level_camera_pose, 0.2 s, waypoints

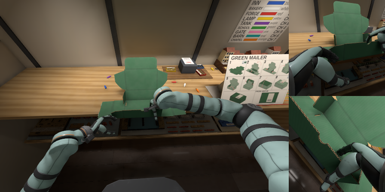R 56 490 340, 2 99 -16, -19 16 97, 81, tips 12 -16 100, 18 88 105, 4 90 105. L -148 479 249, 73 66 14, 12 8 -99, 57, tips 13 -5 104, 18 -74 106, 4 -74 105. Base. Head -3 39. Camera 1364, 1 72 69, 100 -1 0
R514623335502599484481516597081t500500500i500500500m500500500 L463620312573566514512508401057t500500500i500500500m500500500 B500500500 E500500

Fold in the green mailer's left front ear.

R514625334502598479480521596077t499502501i500502500m501493501 L462620316574566514512507401056i500501500m500501500
